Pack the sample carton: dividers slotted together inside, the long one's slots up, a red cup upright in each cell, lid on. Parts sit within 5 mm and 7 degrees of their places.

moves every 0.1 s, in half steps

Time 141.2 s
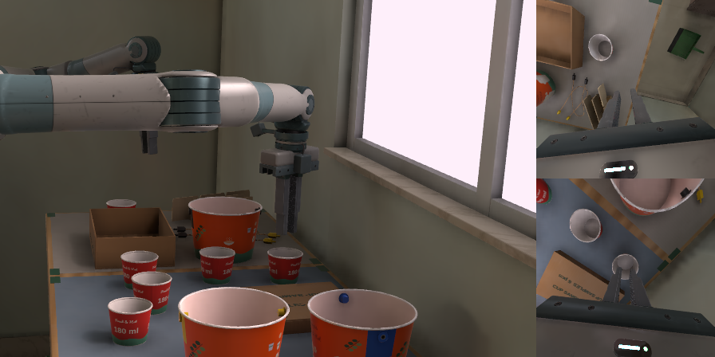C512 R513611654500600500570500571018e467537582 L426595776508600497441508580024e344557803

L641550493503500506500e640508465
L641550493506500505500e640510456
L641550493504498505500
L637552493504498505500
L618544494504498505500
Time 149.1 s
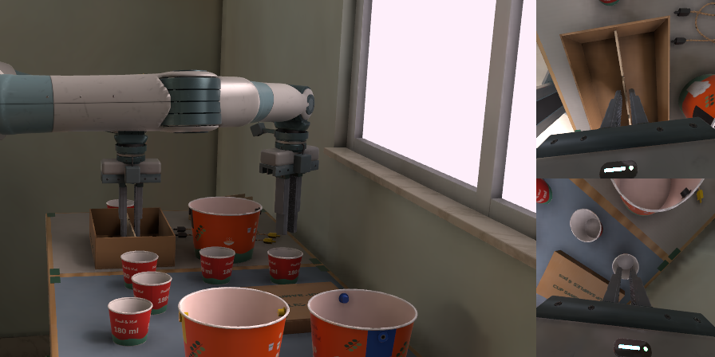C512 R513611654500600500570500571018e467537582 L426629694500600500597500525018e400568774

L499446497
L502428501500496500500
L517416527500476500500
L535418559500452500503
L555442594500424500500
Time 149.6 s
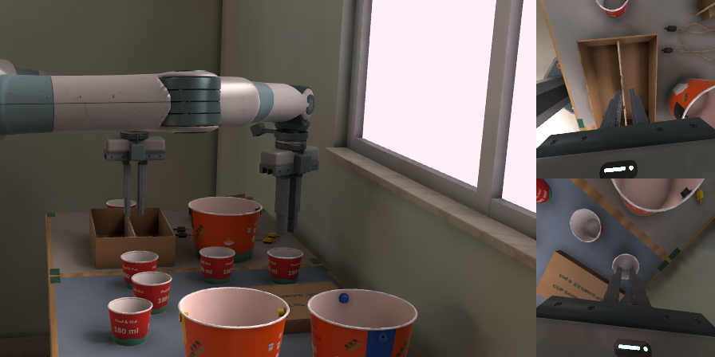C512 R513611654500600500570500571018e467537582 L429615698500600500593499536021e400560776

L568470617500406500500e444472552
L575492629500396500500
L579498634500394500500
L579498634500392500500
L577498633501392498503
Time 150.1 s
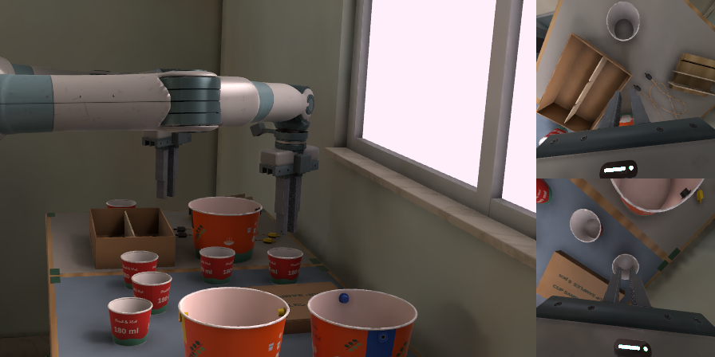C512 R513611654500600500570500571018e467536582 L445611724499600500546501589021e388556786

L578498631501392498500
L578500631501394498500
L580500632503394499500e503492499
L577500628503396499500
L566498611503410499500
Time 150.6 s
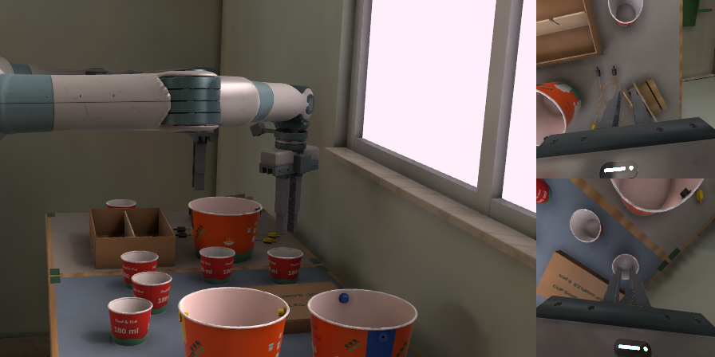C512 R513611654500600500570500571018e467536582 L462611752499600499469501595024e385554788

L551498588504428497500
L531498552504456497500
hold
hold
hold
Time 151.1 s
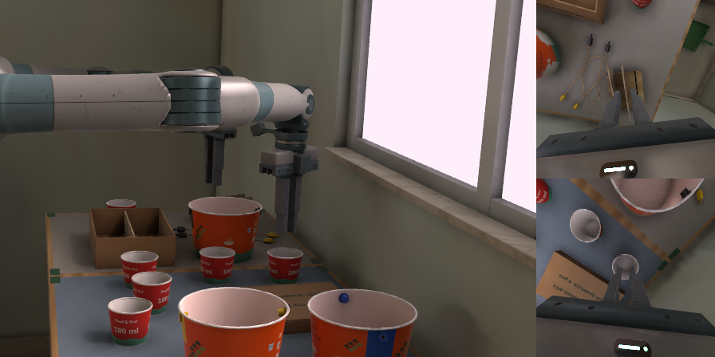C512 R513611654500600500570500571018e467536582 L468611764500600500440500580024e387554787

L499498497
hold
L499508497
L499524497
L499546497
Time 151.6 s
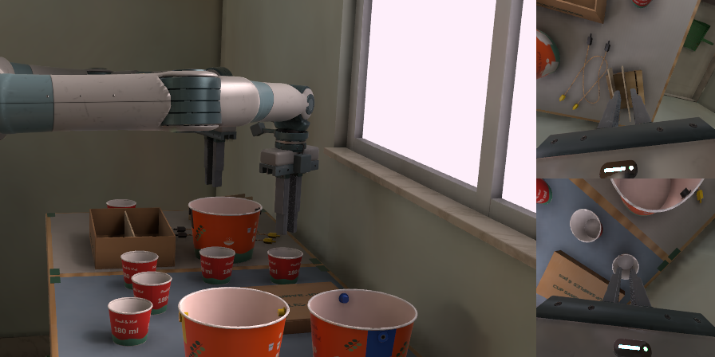C512 R513611654500600500570500571018e467536582 L469613764500600500440500580024e387555787

L501564498
L501568498
L499558497
L499538497500500500495
hold
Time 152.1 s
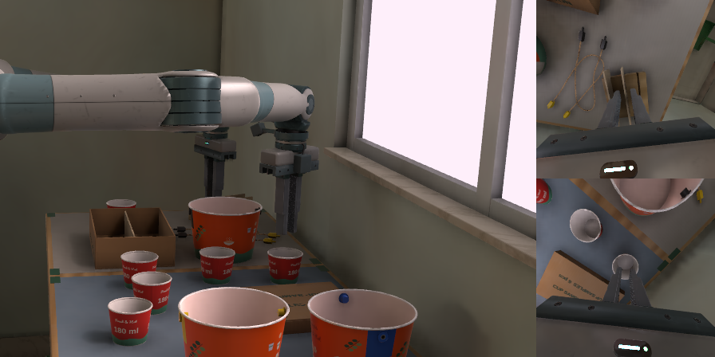C512 R513611654500600500570500571018e467536582 L469625764500600500440500580020e387561786

L499504497500500500495
hold
L498498499501500498495
hold
L498498499500500500497
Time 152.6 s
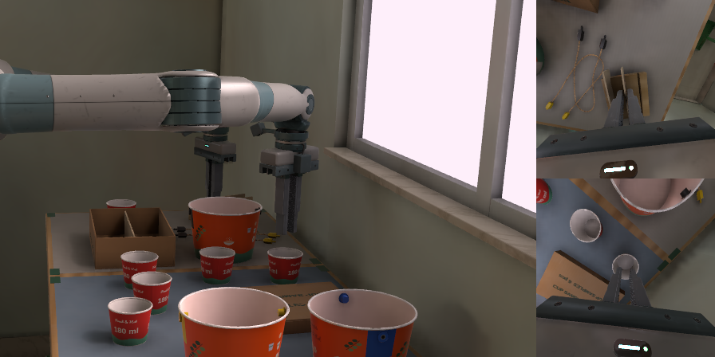C512 R513611654500600500570500571018e467536582 L469626764500600500440500580010e386561786

hold
L499496497500500500497
hold
L499490497
L499478497
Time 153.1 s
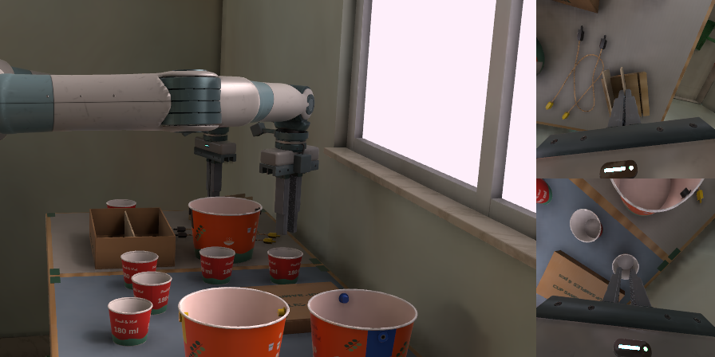C512 R513611654500600500570500571018e467536582 L469626764500600500440500580002e387561786

L499458497e507478499
L496438498500500500505e509470500
L489416483500502500500e505460503
L473400457500506500500e505458503
L453402426500510500500e496460507
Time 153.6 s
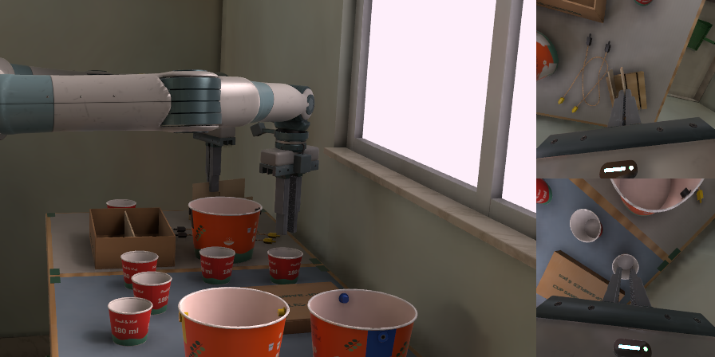C512 R513611654500600500570500571018e467536582 L468616763500600500441500580002e386555787

L427422403499514502500
L403452393499516502500
L388474390499518502500
L383490387499518502500
L386498382498518504500
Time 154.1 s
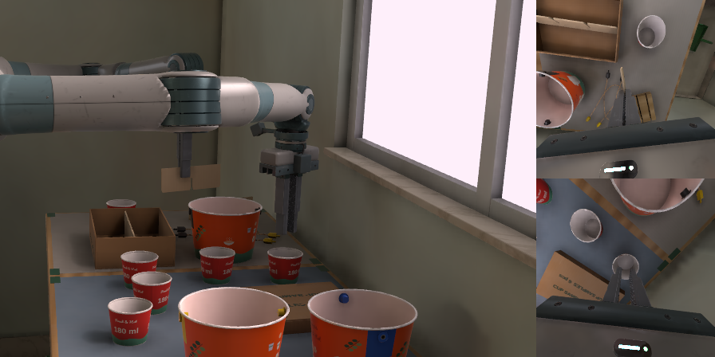C512 R513611654500600500570500571018e467537582 L449603740501600501451500587002e382552791

L402500372498518504500
L422500360498520504500e550492470
L442500348499520502500e573476455
L456500342499520502500e596476433
L460504339499518502500e603490419
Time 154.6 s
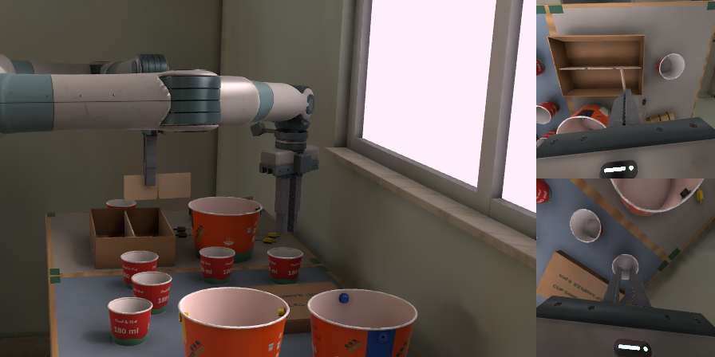C512 R513611654500600500570500571018e467536582 L433603712501600501463499593002e392549784

L459512341499518502500e605506411
L457516358497516501500e591512412
R496500498 L456520385497514501500e572520423
L466514423497510501500
L478508459
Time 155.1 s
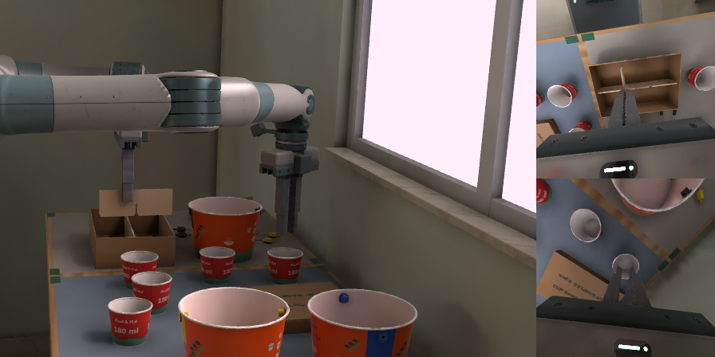C512 R513611654500600500570500571018e467536582 L426606686500600501473499596002e410551767

L490504484
hold
hold
hold
L497512501
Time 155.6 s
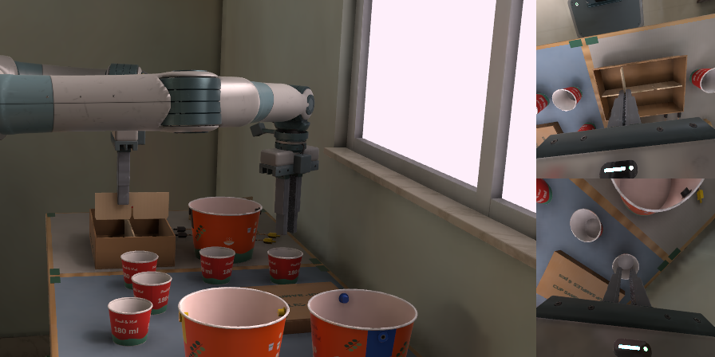C512 R513611654500600500570500571018e467536582 L424607683500600500474500597002e411552765

L499524502
L498530504
L499526502
L497522501501500498500
L498518499
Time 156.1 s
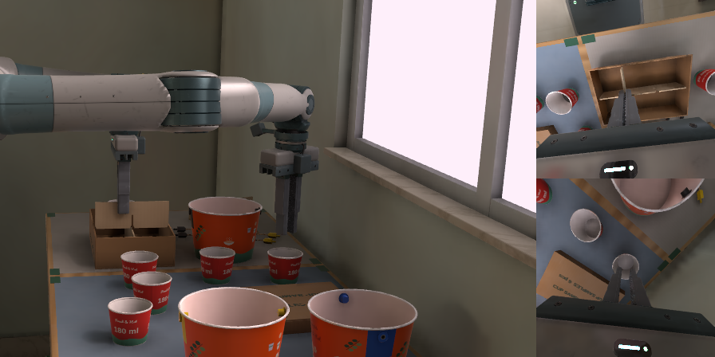C512 R513611654500600500570500571018e467536582 L424612683500600500474500597002e410555766

L498514499
L498512499
L498520499
L498534499
L498544499
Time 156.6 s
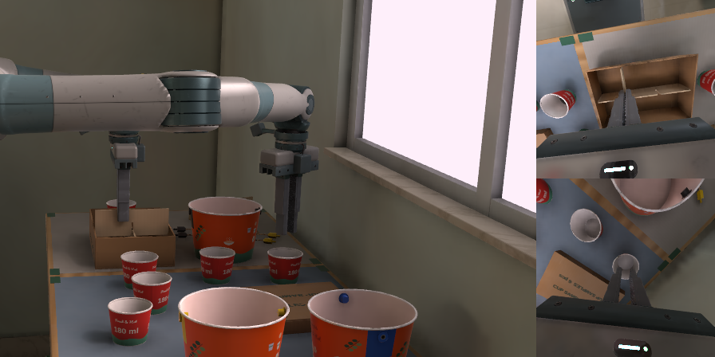C512 R513611654500600500570500571018e467536582 L424616683500600500475500597002e410558766

L498550499
L498550499
L497548501
L497534501
hold
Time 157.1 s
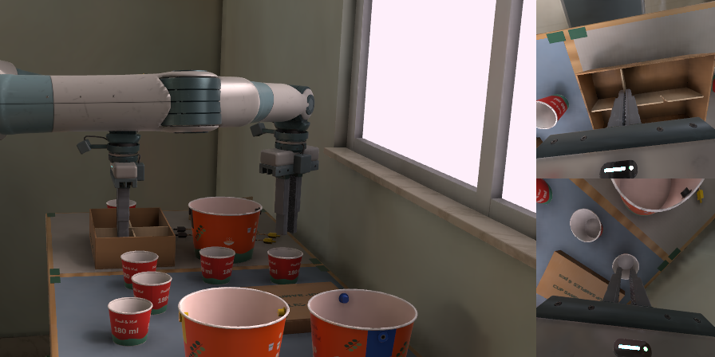C512 R513611654500600500570500571018e467536582 L424627683500600500475500597002e408565766

L498504499
L498500499500500500516
hold
hold
hold
L498492499
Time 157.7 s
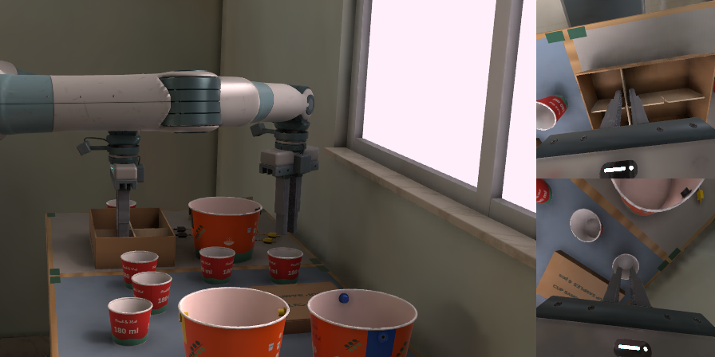C512 R513611654500600500570500571018e467536582 L424628683500600500474500597018e408566766

L498462499
L501426503
L517406524500496500500
L534412552500492500500
L556440583500488500500
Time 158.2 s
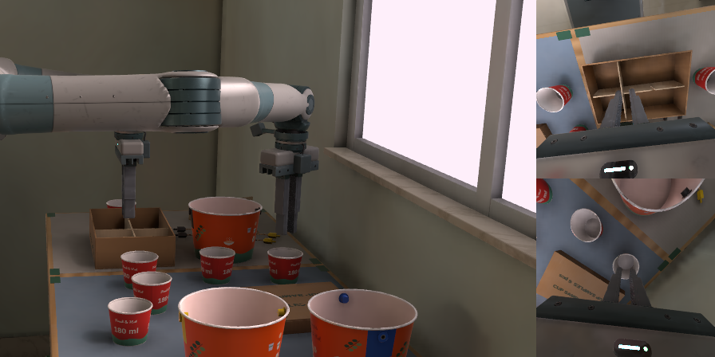C512 R513611654500600500570500571018e467536582 L426615686500600500473500596018e408557768

L569470606500484500500
L578490619500482500500
L580496623500482500503
L581498621501482498500
L581498621503482499500e459490535
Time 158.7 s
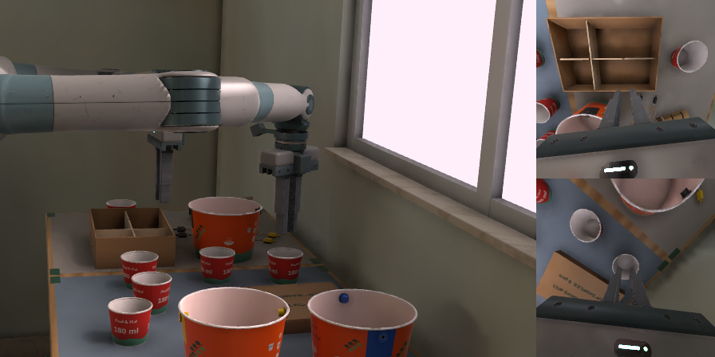C512 R513611654500600500570500571018e467537582 L444611713500600499460501592021e396554780

L581500621503482499500e468490526
L583498622501482498500e476488519
L581500621501482498500
L581498621501480498503
L581498621503482499500
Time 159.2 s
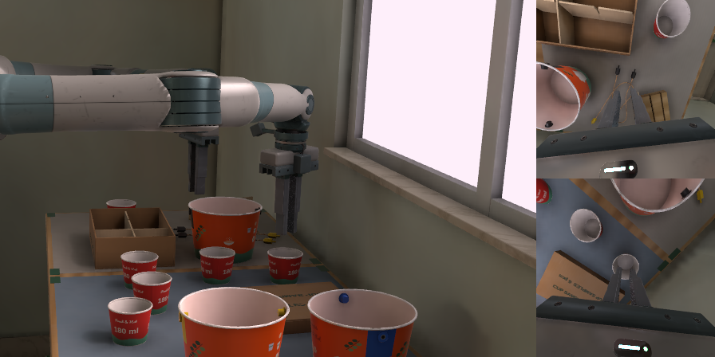C512 R513611654500600500570500571018e467537582 L460611736499600499449500586024e391552785

L579498616503482499500
L568500599504486497500
L551500576504488497500
L531498545
L513496518501496498500
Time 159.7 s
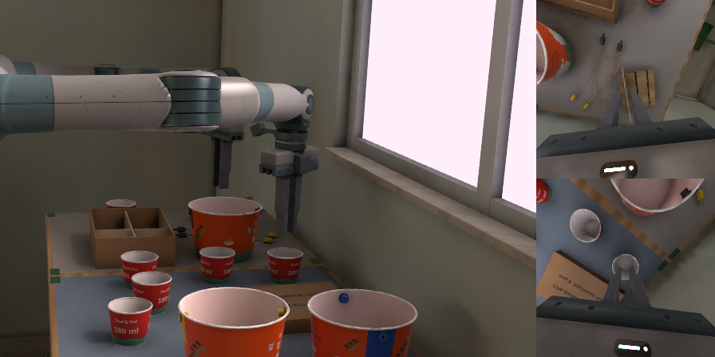C512 R513611654500600500570500571018e467536582 L474611757500600500441500580024e393551783

hold
L499498497
hold
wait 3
L500496496
hold
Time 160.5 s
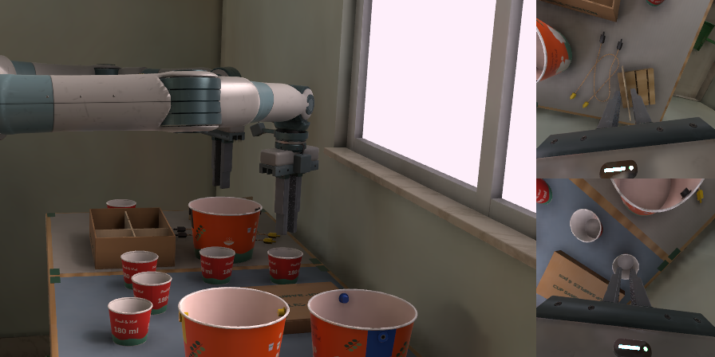C512 R513611654500600500570500571018e467536582 L474611757500600500440500580024e393551783

hold
hold
hold
L498516499
L498536499
L498560499
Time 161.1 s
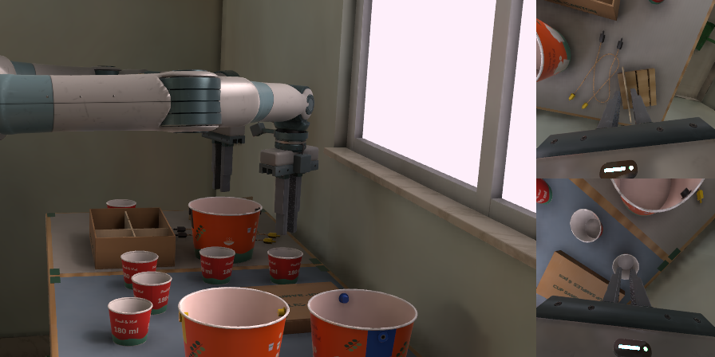C512 R513611654500600500570500571018e467536582 L474615756500600500440500580024e393552783

L498572499e503528495
L496566498e503526495
L496548498501500498495e503524495
L496526498e502516496
L498510499
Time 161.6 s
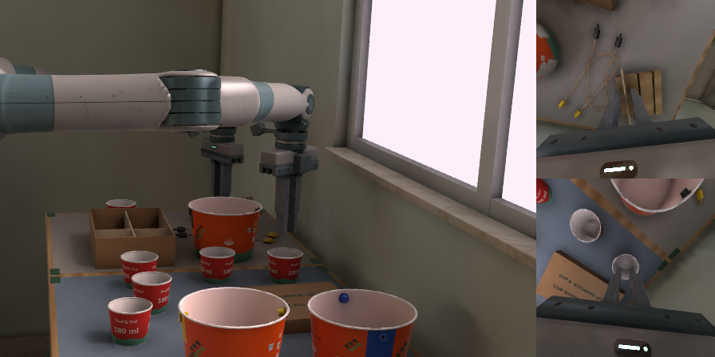C512 R513611654500600500570500571018e467536582 L474626756500600500440500580024e392557783

L498502499500500500500
hold
L499496497500500500495
hold
L498496499500500500496
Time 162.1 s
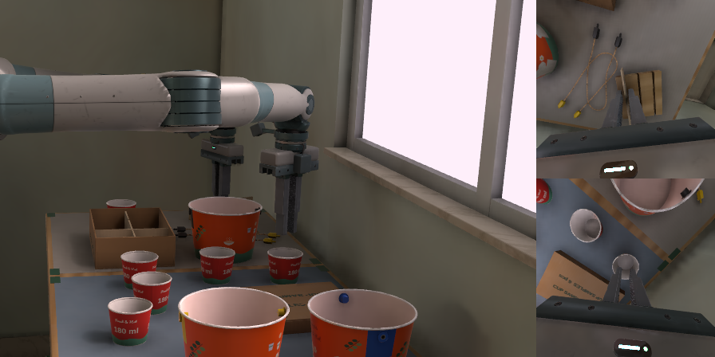C512 R513611654500600500570500571018e467536582 L474626756500600500440500580011e392557783

hold
L498498499500500500497
hold
L499498497500500500497
hold
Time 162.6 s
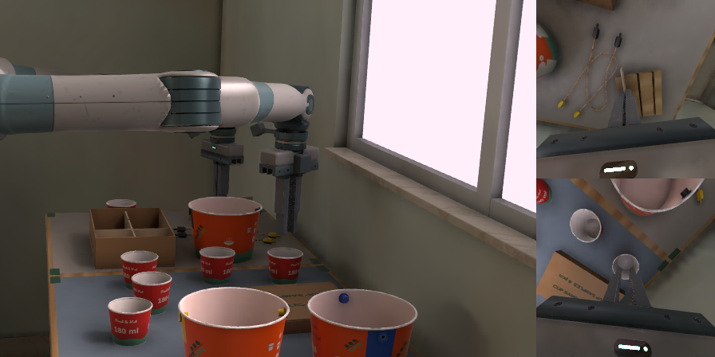C512 R513611654500600500570500571018e467536582 L474626757500600500440500580002e392557783

hold
L498496499
L498484499
L498468499500500500505
L499446497
L494428495
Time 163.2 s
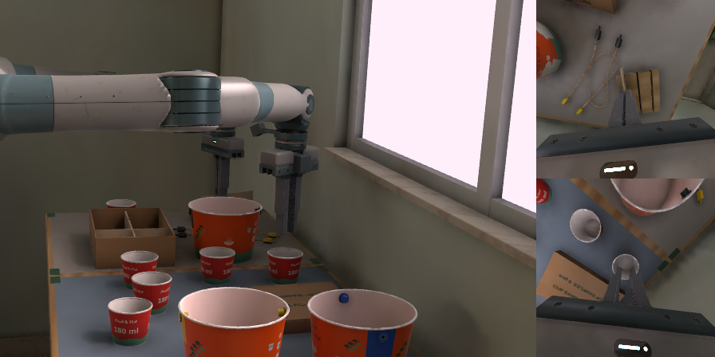C512 R513611654500600500570500571018e467536582 L474621757500600500440500580002e392556783

L472418472502504501500
L445418446502510501500
L419430422500516500500
L403444409499520502500e474478520
L396458401499520502500
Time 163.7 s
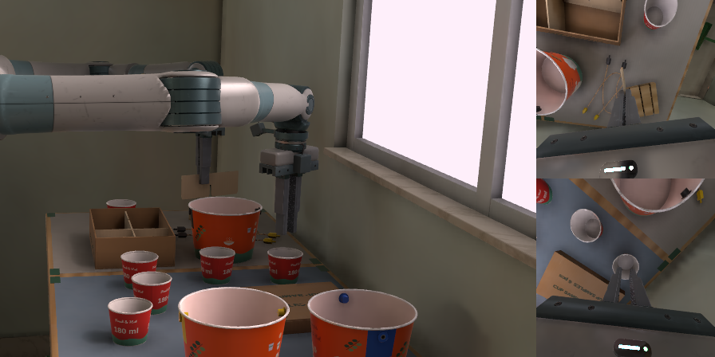C512 R513611654500600500570500571018e467536582 L463607746501600501446500584002e388550787

L394466397499522502500
L393480394499522502500
L390490395498522504500
L390502395498522504500
L391508393498520504500
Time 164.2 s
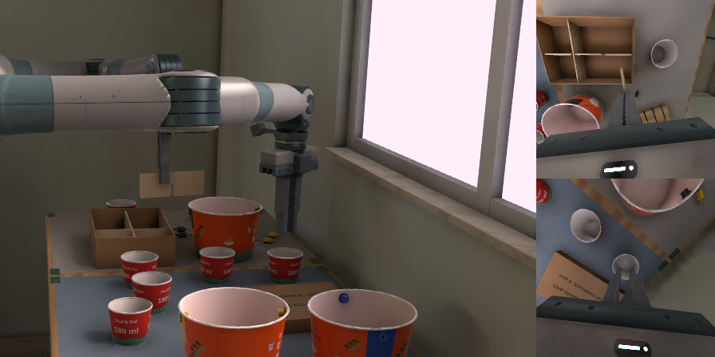C512 R513611654500600500570500571018e467537582 L439603723501600501461500592002e386549788

L391514393499522502500
L394516397499520502500e532510478
L409516412499518502500
L428512431499514502500
L455508456
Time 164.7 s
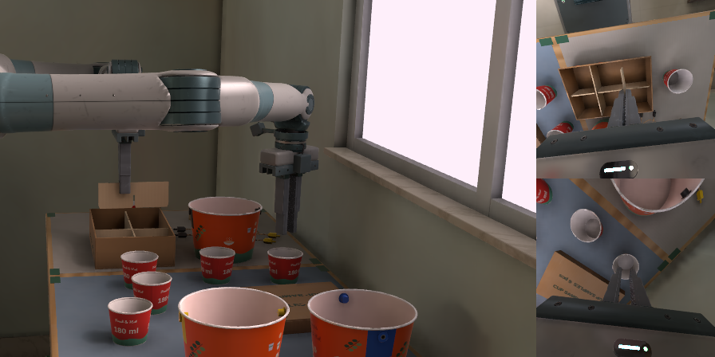C512 R513611654500600500570500571018e467536582 L420606705501600501474499596002e392550784

hold
hold
hold
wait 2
R498520499 L499512497500500500490
R499544497 L499526497
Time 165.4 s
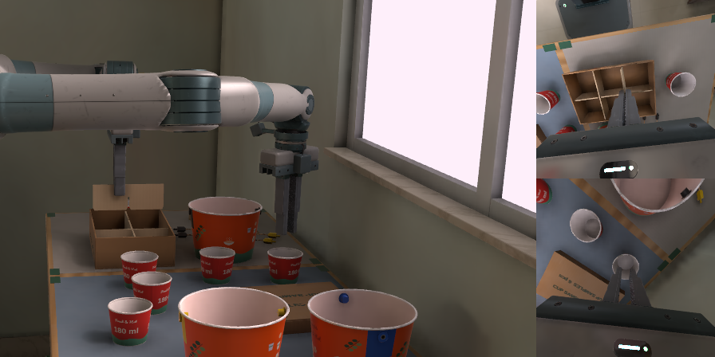C512 R513611654500600500570500571018e467536582 L418607703500600500474500597002e393551783

R499574497 L500538496
R499586497 L502544496
R498576499 L501546498
R499556497 L498548499
R498528499 L496548498
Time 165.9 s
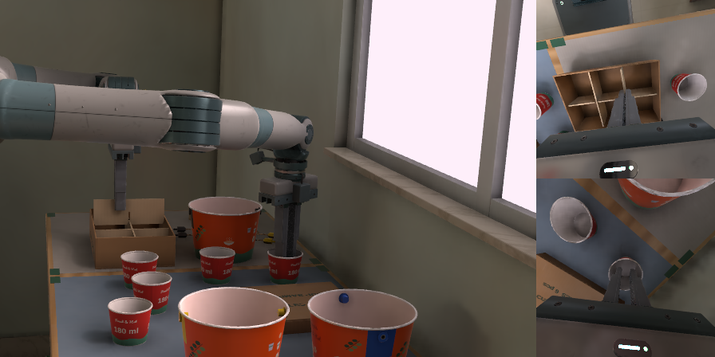C512 R513627654500600500570500571018e467545583 L419616703500600500474500597002e393557782

R498510499501500498516 L498550499
R498500499 L498550499
L498546499
R498498499500500500500 L498532499
R498494499 L499518497
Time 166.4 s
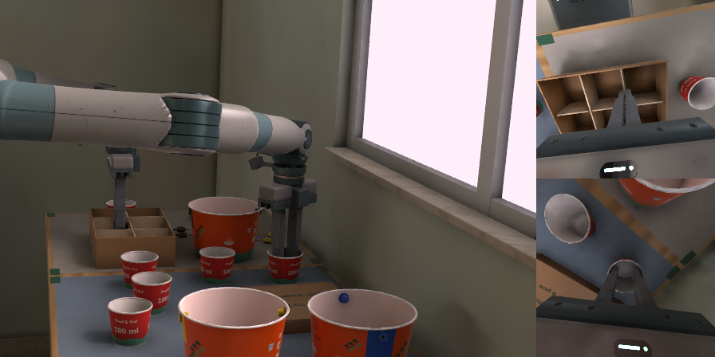C512 R513629654500600500570500571032e467546583 L419627703500600500474500597002e391564782

R498474499
R496446498 L499500497500500500516
R486410502 L498498499
R467386503
R435384511
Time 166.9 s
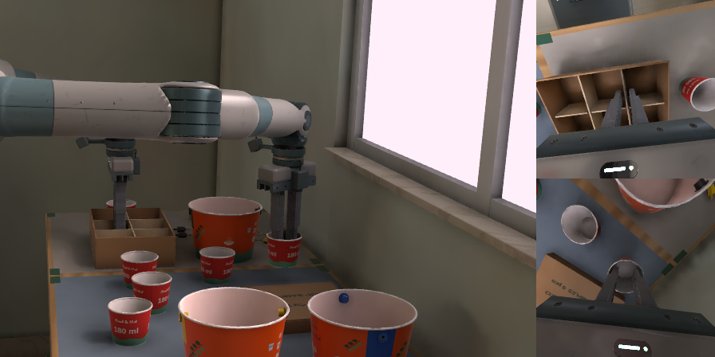C512 R512617654500600500570499571032e467539581 L419628703500600500474500597018e391565782

R404394515 L498492499
R381414521 L498462499
R368426524e492448485 L498426504
R361442524e493456492 L496396525e491428522
R356454524e494460503 L490386553
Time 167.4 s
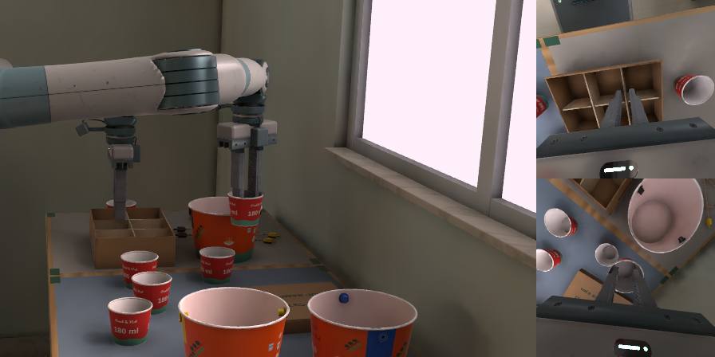C512 R489598659501600500570499571032e465527576 L419618704500600500474500597018e391559783

R351472526e495470513 L484398591
R347484529 L477416617
R346500530 L475432634
R349510530 L474436640
R350524528 L474436640
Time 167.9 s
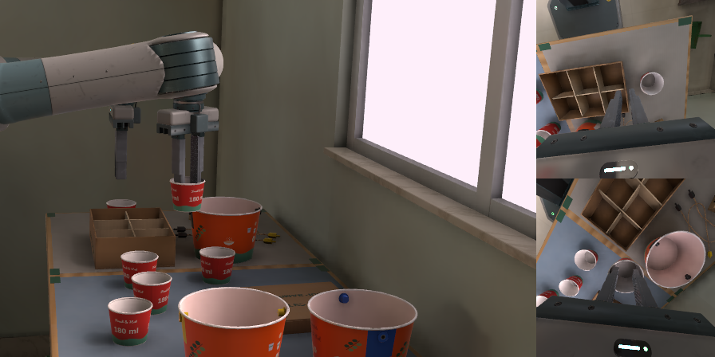C512 R461595664501600500570499571032e465521580 L415601724500600500475500597018e369546797

R353536527 L477436639
R356546524e499510572 L478436637
R362552523e497516580 L477438635
R382546519 L480446616
R408536515 L482458590
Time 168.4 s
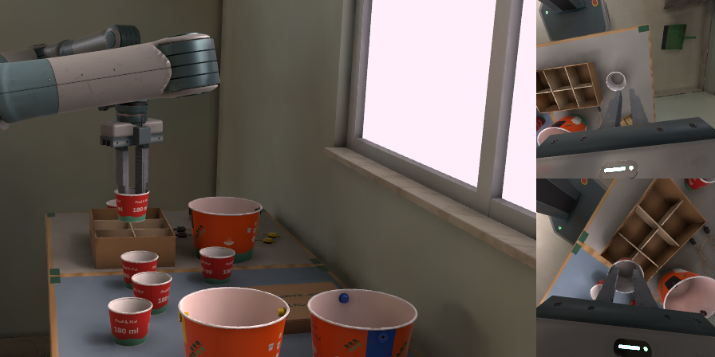C512 R428604671501600500570500571032e464523595 L410587757500600499475501597018e344542804

R446520508 L490474553
R475510500 L495486522
hold
hold
hold
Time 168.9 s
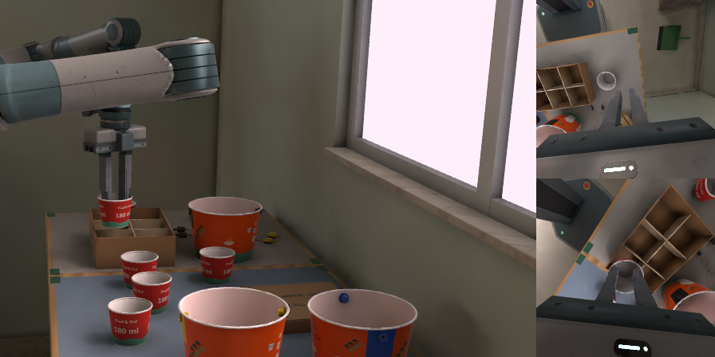C512 R422607672500600500570500571032e464525600 L409584763500600500475500597018e339541805

hold
R498528499
R499560497
R499592497
R499600497
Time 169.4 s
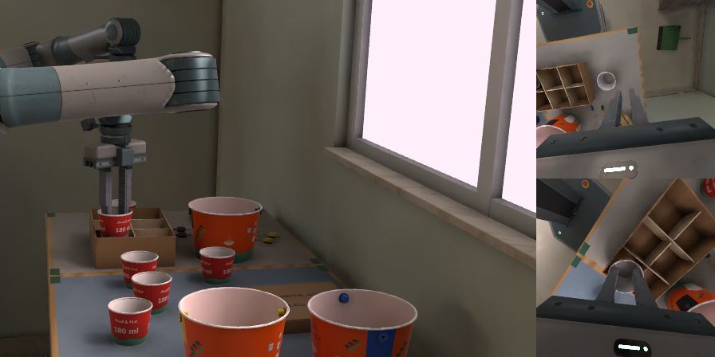C512 R422615672500600500570500571032e465531601 L409584763500600500474500597018e339541805

R497584496
R497558496
R499530497
R499516497
hold
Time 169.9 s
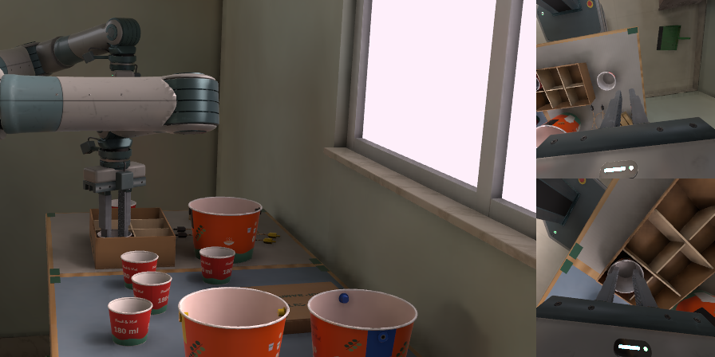C512 R422628672500600500570500571032e465540602 L409584763500600500474500597018e339541805

hold
R499500497500500500497
hold
hold
hold
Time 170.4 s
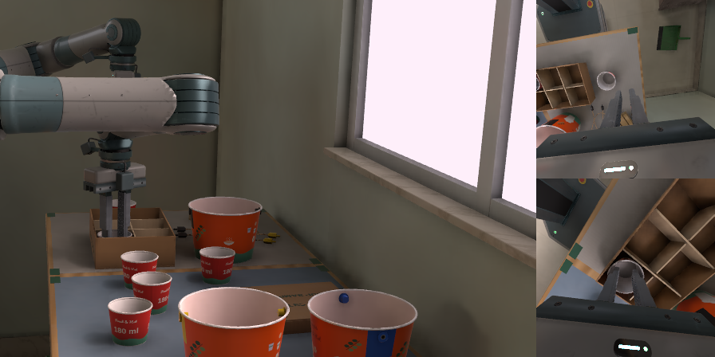C512 R422628672500600500570500571029e465540602 L409585763500600500474500597018e339541805

R498498499500500500489
hold
R498496499
R499484497e500484500
R499468497
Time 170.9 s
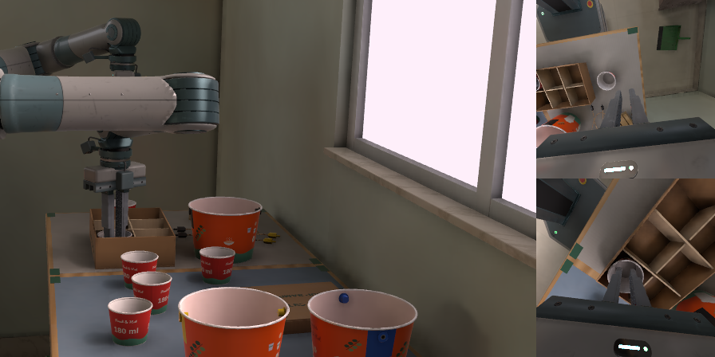C512 R422627672500600500570501571018e465540602 L409584763500600500474500597018e339541805

R499446497
R502428496
R526418489
R555420477
R589444463
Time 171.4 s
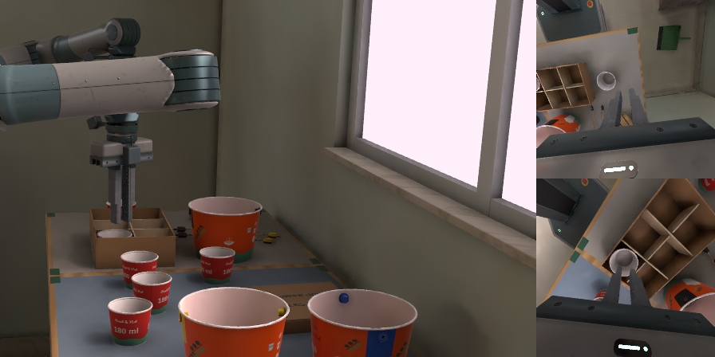C512 R427612670500600500570500571018e465530597 L409585764500600500474500597018e339540805

R613470453
R628492449
R632500447
R632502447e498506422
R632502447
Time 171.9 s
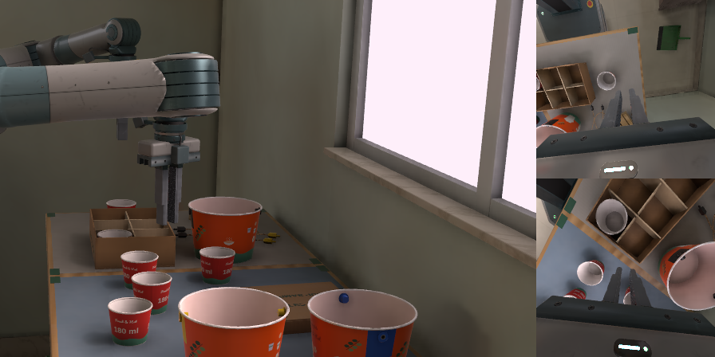C512 R454611659499600500570501571018e466530578 L409585763500600500474500597018e339540805

R631502449
R625500450
R606500456
R581500466
R547498479
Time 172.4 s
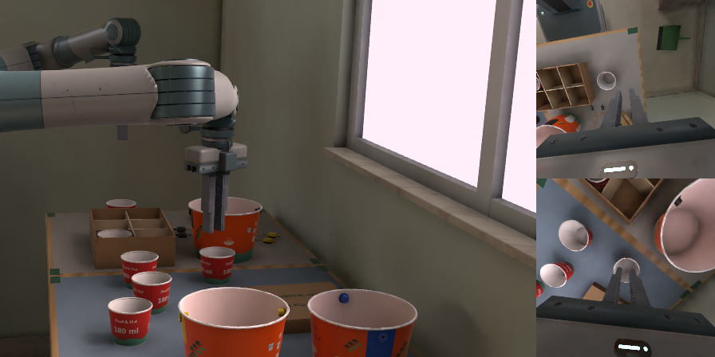C512 R476611651499600500570501571018e465532567 L409584763500600500474500597018e339541805

hold
R505498496
hold
hold
R498522499
R498546499
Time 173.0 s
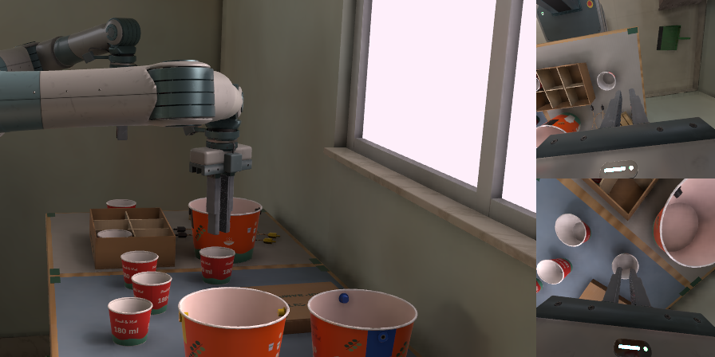C512 R479613650500600500570500571018e465532567 L409584763500600500474500597018e339541805

R497576496
R500588496
R497576496e503542504
R498554499e502526505
R498528499501500498500
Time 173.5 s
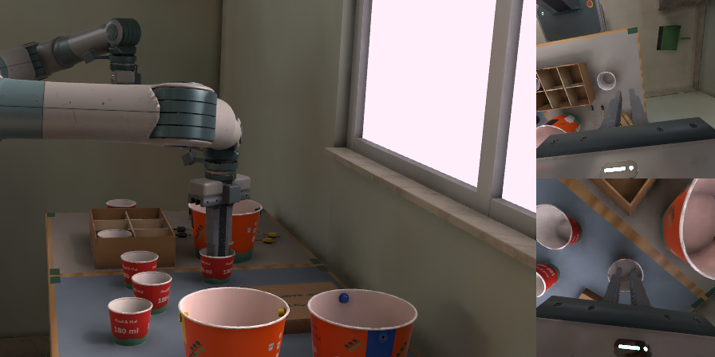C512 R478628650500600500570500571018e466541568 L409584763500600500474500597018e339541805

R498510499501500498516
R499502497
hold
hold
R499496497
R499474497
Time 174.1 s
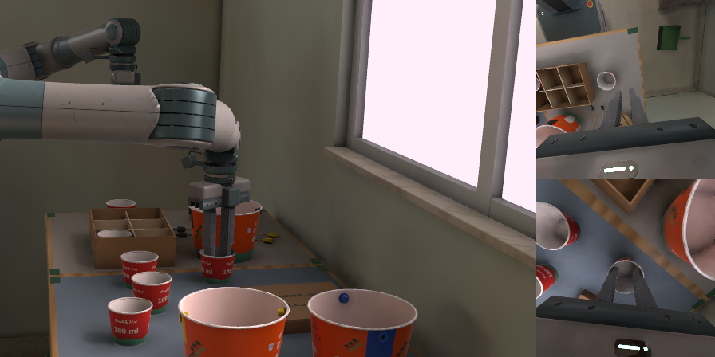C512 R478629650500600500570500571032e466541568 L409584763500600500474500597018e339541805

R498446499
R489406508
R474380520
R445382546
R418406570
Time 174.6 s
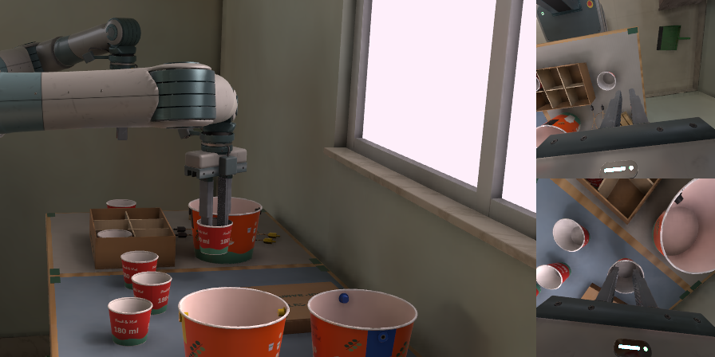C512 R475611653501600500570499571032e465531569 L409584763500600500474500597018e339541805

R396442592e501458593
R385468603e500470608
R379486606e496480620
R376496607e492490624
R376500607
